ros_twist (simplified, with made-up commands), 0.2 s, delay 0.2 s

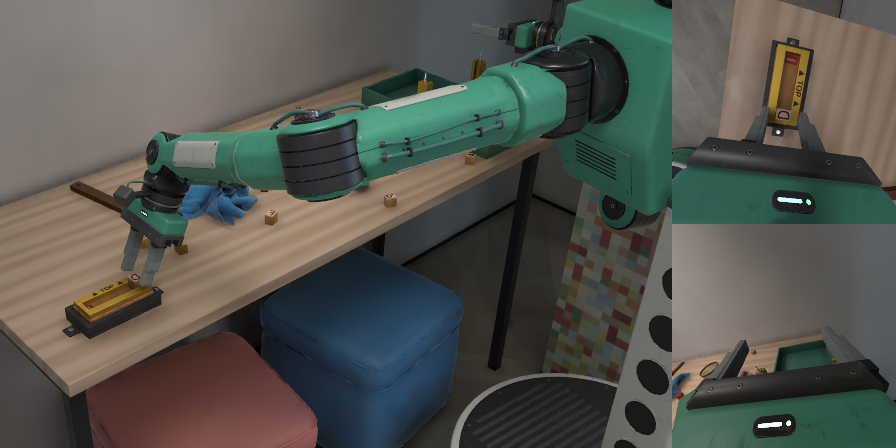R 635 -205 995, 96 27 -7, 26 -96 -14, 110. L 441 773 803, -1 40 -92, 99 15 5, 42. Base. Camera -691 1236 1648, 67 -52 -53, -59 -80 4

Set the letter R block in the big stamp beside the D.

right_twist: {linear: {x: 0.000, y: 0.000, z: 0.000}, angular: {x: 0.00, y: 0.00, z: 0.00}}
right_gripper: {position: 0.110}
left_twist: {linear: {x: 0.000, y: 0.000, z: 0.137}, angular: {x: 0.00, y: 0.00, z: 0.00}}
left_gripper: {position: 0.042}
cmd_vel: {linear: {x: 0.000, y: 0.000}, angular: {z: 0.00}}
